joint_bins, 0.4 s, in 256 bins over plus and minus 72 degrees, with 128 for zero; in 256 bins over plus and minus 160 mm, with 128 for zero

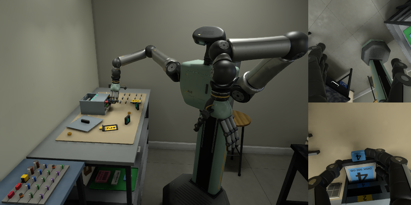R joints 42 113 -62 95 -67 15 38, 277 -696 90, 6 -1 -100, 74 67 4, 65, tips 0 -42 144, 23 18 144, 0 41 147, -23 40 147. L joints -24 142 34 100 -79 45 -139, 494 341 331, 0 0 -100, 0 -100 0, 126, tips 0 76 145, 23 -74 147, 0 -74 147, -23 -74 147. Torso joints 692. Base. Camera 1075 659 718, -62 -68 -39, -75 67 2

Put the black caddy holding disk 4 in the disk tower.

125 124 133 121 125 128 124 102 128 128 128 128 128 128 128 128 128 128 128 128 128 128 128 128 128 128 128 255 128 128 128 128 128 128 128 128 128 128 128 128 128 128 128 128
